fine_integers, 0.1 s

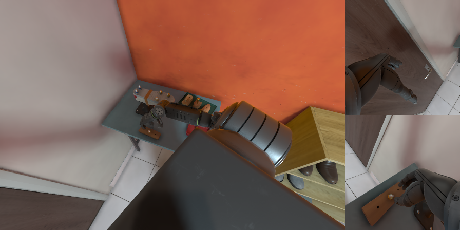R 472 -267 838, 0 0 -100, 80 61 0, 27, tips 12 20 105, 20 59 105, 5 59 105, -8 34 55, -18 33 50. L 366 435 1552, 0 0 -100, -100 0 0, 81, tips 13 10 103, 18 -89 104, 3 -89 105, -11 -90 102, -24 -88 86. Base. Head -50 54. Camera 99 -55 1523, 38 -45 -81, -76 -65 0
47167,-26668,83760,-13955,-28140,-62,2665,1218,1956,10473,1972,5896,10549,534,5866,10494,-829,3411,5517,-1764,3311,4965,36635,43466,155221,22203,-22210,-19,8060,1266,1030,10332,1775,-8899,10427,332,-8948,10526,-1055,-9014,10208,-2364,-8790,8573,0,0,0,-8642,9460

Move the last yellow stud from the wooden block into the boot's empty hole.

47279,-26635,81185,-13934,-28118,77,2658,1225,1935,10475,1946,5835,10546,536,5871,10490,-831,3422,5437,-1742,3313,4978,36658,43479,155211,22200,-22207,-11,8060,1263,1029,10332,1775,-8898,10427,331,-8947,10526,-1057,-9014,10208,-2365,-8789,8573,-1,-1,1,-8639,9458
